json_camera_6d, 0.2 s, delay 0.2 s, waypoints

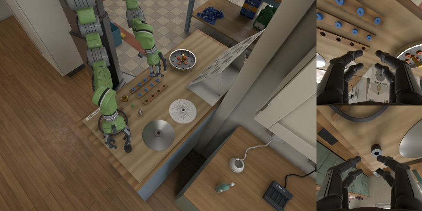R -177 168 884, 12 80 59, 95 -26 17, 36, tips 18 -26 146, 18 26 147, -18 26 147, -18 -26 147. L 13 -189 1077, 31 56 77, 35 -82 46, 29, tips 19 22 147, 18 -22 146, -18 -23 147, -18 22 147. Base. Camera 1835, 2 -49 -87
{"right": {"position": [-0.177, 0.168, 0.884], "rotation": [-0.291, -0.543, 0.788, 0.950, -0.264, 0.169], "gripper": 0.036, "thumb": [0.018, -0.026, 0.146], "index": [0.018, 0.026, 0.147], "middle": [-0.018, 0.026, 0.147], "ring": [-0.018, -0.026, 0.147]}, "left": {"position": [0.013, -0.189, 1.077], "rotation": [-0.884, -0.130, 0.448, 0.352, -0.817, 0.457], "gripper": 0.029, "thumb": [0.019, 0.022, 0.147], "index": [0.018, -0.022, 0.146], "middle": [-0.018, -0.023, 0.147], "ring": [-0.018, 0.022, 0.147]}, "base": [0.000, 0.000, 0.000]}

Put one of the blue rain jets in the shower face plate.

{"right": {"position": [-0.177, 0.168, 0.884], "rotation": [-0.291, -0.543, 0.788, 0.949, -0.265, 0.168], "gripper": 0.036, "thumb": [0.018, -0.027, 0.146], "index": [0.018, 0.026, 0.147], "middle": [-0.018, 0.026, 0.147], "ring": [-0.018, -0.026, 0.147]}, "left": {"position": [-0.065, -0.114, 1.043], "rotation": [-0.644, -0.437, 0.628, 0.733, -0.588, 0.342], "gripper": 0.028, "thumb": [0.019, 0.022, 0.147], "index": [0.018, -0.023, 0.146], "middle": [-0.018, -0.023, 0.147], "ring": [-0.018, 0.022, 0.147]}, "base": [0.000, 0.000, 0.000]}
